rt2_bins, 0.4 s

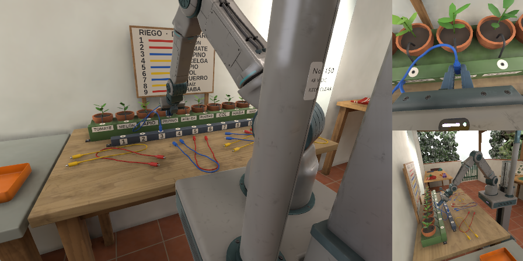R 696 126 98, 71 3 -70, 5 -100 1, 13. Base. Camera -228 299 367, 88 -30 -36, -32 -95 1

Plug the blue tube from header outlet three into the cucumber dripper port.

0 130 131 128 128 128 128 255 128 128 128
